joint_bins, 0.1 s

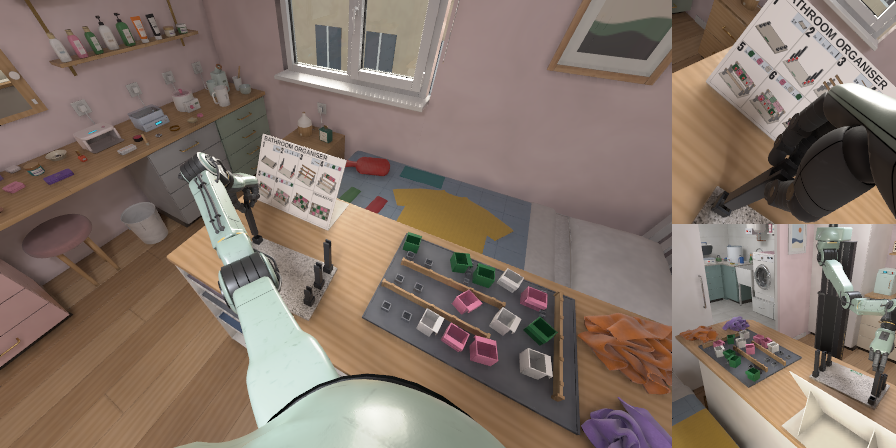R joints -52 56 51 -29 -85 51, 630 562 217, -1 -1 -100, 100 -4 -1, 15, tips 19 38 148, 31 73 150, 8 72 149, -13 52 68. Torso joints 713. Base. Camera 105 29 844, 64 24 -73, 35 -94 0

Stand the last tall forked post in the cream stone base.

128 128 126 128 130 129 0 128 128 128 128 128 128 128 128 128 128 128 128 128 128 128 128
